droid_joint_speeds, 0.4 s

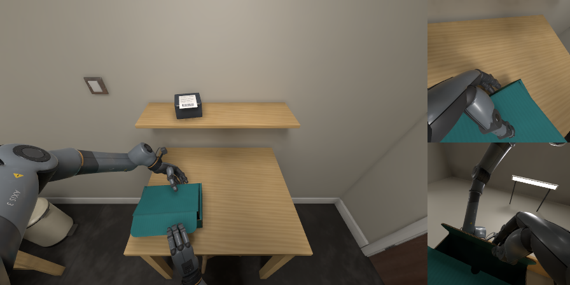R joints 12 9 -93 76 62 84 -54, 346 148 903, 89 46 -7, 8 0 100, 0, tips 17 38 123, 24 53 125, 6 56 124, -14 59 121. L joints 72 51 -118 63 -17 46 172, 549 154 886, -62 -53 -58, -76 20 62, 83, tips 17 3 123, 28 -96 125, 6 -96 125, -17 -96 121. Torso joints 759. Base. Head 0 42. Camera 134 0 1521, 74 0 -67, 0 -100 0

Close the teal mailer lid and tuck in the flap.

[0.03, 0.04, 0.03, 0.09, -0.05, -0.02, -0.06, 1.00, 0.000, 0.000, 0.000, 0.000, 0.000, 0.000, 0.000, 0.000, 0.000, 0.000, 0.000, 0.000, 0.00, 0.00, 0.00, 0.00, 0.00, 0.00, 0.00, 0.14, 0.000, 0.000, 0.000, 0.000, 0.000, 0.000, 0.000, 0.000, 0.000, 0.000, 0.000, 0.000, 0.000, 0.000, 0.000, 0.000, 0.00, 0.00]
